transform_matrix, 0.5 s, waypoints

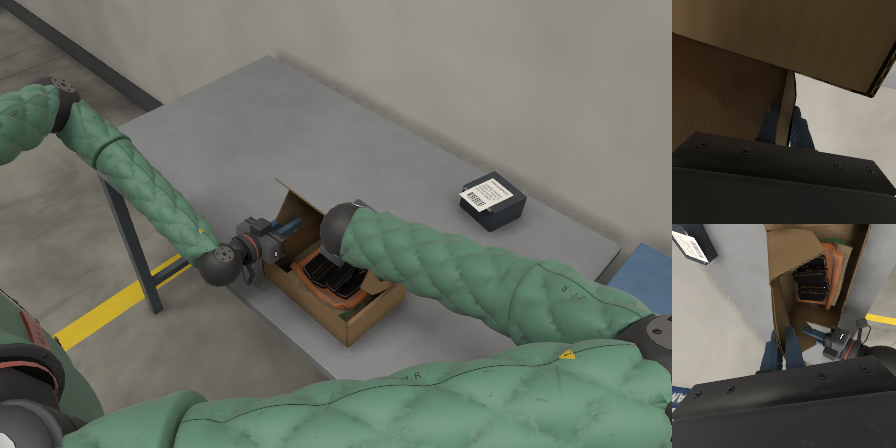R 681 -58 275, 50 45 -74, -83 2 -56, 6. L 715 146 137, 99 5 -15, -6 100 -6, 17. Base. Camera 139 -551 1052, 50 49 -72, 70 -71 1
right matrix: 0.241 -0.831 0.501 0.681 -0.890 0.016 0.455 -0.058 -0.386 -0.556 -0.736 0.275; gripper: 0.006
left matrix: -0.146 -0.064 0.987 0.715 -0.068 0.996 0.054 0.146 -0.987 -0.060 -0.150 0.137; gripper: 0.017
base: 0.000 0.000 0.000

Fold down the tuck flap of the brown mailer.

right matrix: 0.297 -0.721 0.626 0.675 -0.893 0.022 0.449 -0.058 -0.338 -0.692 -0.638 0.271; gripper: 0.008
left matrix: -0.153 -0.064 0.986 0.672 -0.063 0.997 0.055 0.145 -0.986 -0.053 -0.156 0.140; gripper: 0.016
